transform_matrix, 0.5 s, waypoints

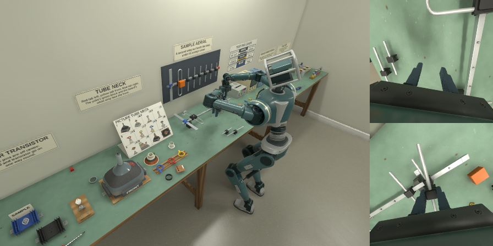R 541 -149 147, 0 0 -100, -39 -92 0, 25. L 442 116 126, 1 0 -100, 93 -38 1, 44. Base. Camera -385 1339 1113, 56 -57 -60, -71 -70 1
right matrix: 0.923 -0.385 -0.003 0.541 -0.385 -0.923 0.004 -0.149 -0.005 -0.003 -1.000 0.147; gripper: 0.025
left matrix: 0.379 0.925 0.007 0.442 0.925 -0.379 -0.005 0.116 -0.002 0.009 -1.000 0.126; gripper: 0.044
base: 0.000 0.000 0.000

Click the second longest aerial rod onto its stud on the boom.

right matrix: 0.923 -0.385 -0.003 0.541 -0.385 -0.923 0.001 -0.147 -0.003 0.000 -1.000 0.147; gripper: 0.017
left matrix: 0.384 0.923 0.005 0.443 0.923 -0.384 -0.010 0.118 -0.007 0.009 -1.000 0.126
base: -0.009 0.026 0.238
